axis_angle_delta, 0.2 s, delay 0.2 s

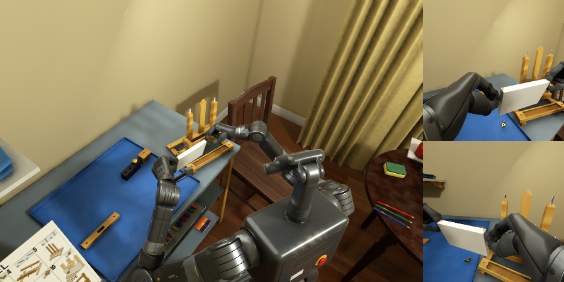R 549 23 203, 10 72 -69, 90 23 37, 0, tips 14 39 123, 23 47 124, 6 49 125, -10 41 60, -21 40 54. L 500 205 203, 44 -57 -69, -90 -24 -37, 0, tips 14 -40 124, 23 -48 124, 6 -49 125, -10 -41 60, -22 -41 55. Base. Camera -214 501 1137, 58 -38 -72, -48 -87 7

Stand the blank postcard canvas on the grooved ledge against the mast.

right position: -0.2 0.4 0.0; rotation: 0.13 -0.13 0.98 0.3; thumb: 0.0 0.3 -0.1; index: 0.1 0.2 0.1; middle: 0.0 0.0 0.0; ring: 0.0 0.0 0.0; little: 0.1 -0.1 0.1
left position: 0.0 -0.1 0.0; rotation: -0.37 -0.36 -0.85 0.3; thumb: 0.0 -0.4 -0.1; index: 0.1 -0.2 0.0; middle: 0.0 0.2 -0.1; ring: 0.0 0.0 0.0; little: 0.0 0.0 0.0
base: 0.0 -0.5 -0.3
